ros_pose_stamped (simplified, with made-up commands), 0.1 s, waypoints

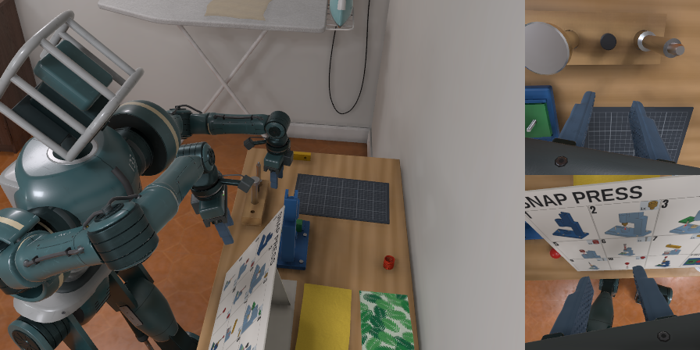R 325 92 306, 23 15 -96, 42 -91 -4, 45. L 265 555 93, -2 8 -100, -4 100 8, 39. Base. Camera 743 -738 1173, -30 73 -61, 92 38 1
right_pose: {position: {x: 0.3250, y: 0.0916, z: 0.3063}, orientation: {x: -0.968, y: -0.210, z: -0.130, w: 0.050}}
right_gripper: {position: 0.0446}
left_pose: {position: {x: 0.2651, y: 0.5553, z: 0.0933}, orientation: {x: 0.022, y: -0.999, z: -0.041, w: 0.010}}
left_gripper: {position: 0.0386}
base: {forward: 0.0000, left: 0.0000, turn_left: 0.000}

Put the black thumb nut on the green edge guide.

right_pose: {position: {x: 0.3249, y: 0.0915, z: 0.3057}, orientation: {x: -0.968, y: -0.210, z: -0.129, w: 0.050}}
left_pose: {position: {x: 0.2569, y: 0.5845, z: 0.0913}, orientation: {x: -0.003, y: -0.996, z: -0.045, w: 0.074}}
left_gripper: {position: 0.0389}
base: {forward: 0.0001, left: -0.0001, turn_left: 0.000}
